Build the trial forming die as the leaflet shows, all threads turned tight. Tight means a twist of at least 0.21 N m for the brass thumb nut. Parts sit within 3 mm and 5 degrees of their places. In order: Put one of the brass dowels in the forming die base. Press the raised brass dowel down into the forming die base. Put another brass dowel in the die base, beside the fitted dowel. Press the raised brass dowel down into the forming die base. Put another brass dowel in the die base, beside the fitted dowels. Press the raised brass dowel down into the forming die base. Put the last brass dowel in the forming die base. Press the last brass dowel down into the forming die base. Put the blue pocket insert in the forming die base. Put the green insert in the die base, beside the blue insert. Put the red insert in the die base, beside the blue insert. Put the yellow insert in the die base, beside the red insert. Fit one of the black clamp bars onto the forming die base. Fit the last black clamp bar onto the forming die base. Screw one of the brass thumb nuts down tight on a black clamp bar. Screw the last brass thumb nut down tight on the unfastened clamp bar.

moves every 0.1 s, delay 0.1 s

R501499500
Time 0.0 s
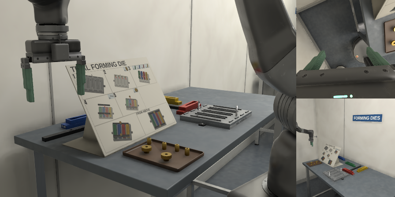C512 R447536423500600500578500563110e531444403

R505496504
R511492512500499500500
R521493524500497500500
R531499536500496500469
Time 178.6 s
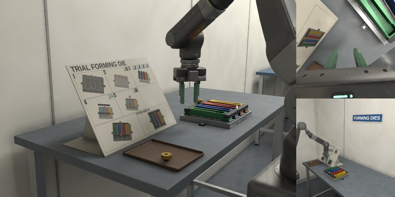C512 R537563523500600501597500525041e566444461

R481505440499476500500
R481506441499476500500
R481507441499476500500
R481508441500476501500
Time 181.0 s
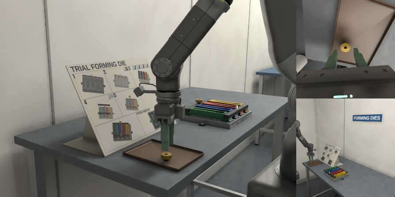C512 R513578454500600500532500595041e554440429

R498514501
R499514500
R500511500
R501507500
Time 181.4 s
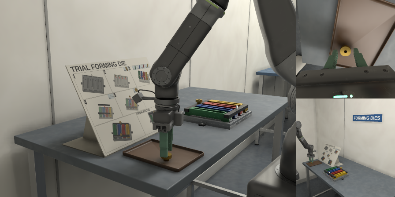C512 R512584454500600500532500595041e547444430

R501504500
hold
hold
R501499500500500500460
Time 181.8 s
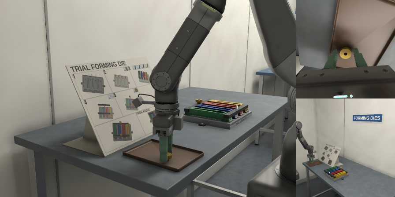C512 R512586454500600500532500595041e546444430

R501499500500500500460
R501499500500500500460
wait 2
R501499500500500500490
R501499500500500500490
R501500500500500500490
hold
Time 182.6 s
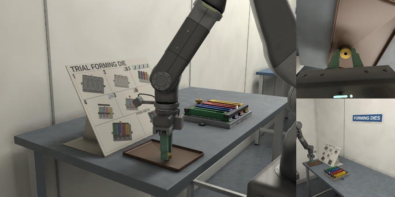C512 R512586454500600500532500595029e546444430

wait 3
R505489505500497500500
R510479512500493500500
R521474526500487501500
R530475539500481500500
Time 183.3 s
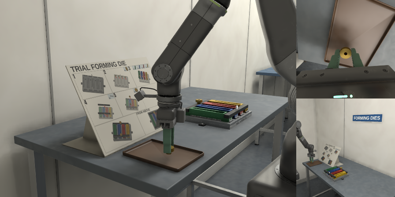C512 R517579460500600500521500598029e554440432

R536478546500477500500
R538482549500475499500
R539485551501474499500
R539488552501473500500
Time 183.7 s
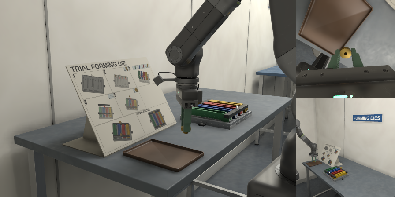C512 R533571480500600499485501599029e567437439

R540490551501473500500
R540491551501474499500
R540492552501474499500
R540493552501473499500
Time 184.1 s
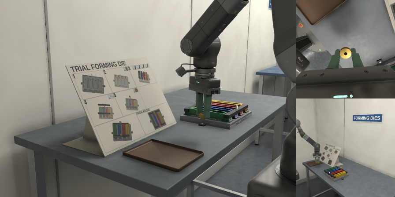C512 R548567499500600500452500588029e573437446

R540494552501473499500
R539495552501473500500
R539496552501473500500
R540497552501473499500
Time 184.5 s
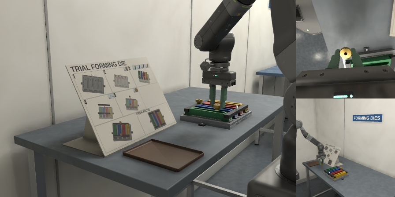C512 R565565521499600500422500562029e578439457

R540499552501473499500
R539501551500474499500
R537502548500475500500
R533504543501477500500
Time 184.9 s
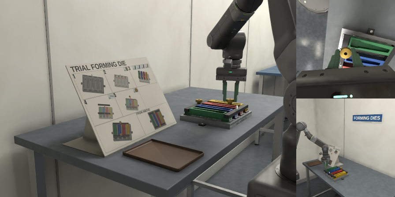C512 R582565543500600500404500528029e583445471

R525507532501483500500
R516508520501489499500
R508505509
R502501502501498500500
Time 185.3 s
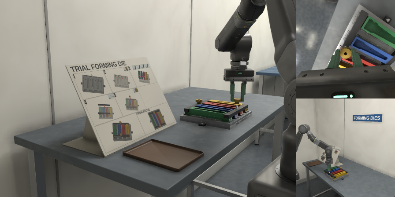C512 R591568556500600500400500505029e587451483

R500499499
R500499498500500500500
hold
R500500498
R499501498
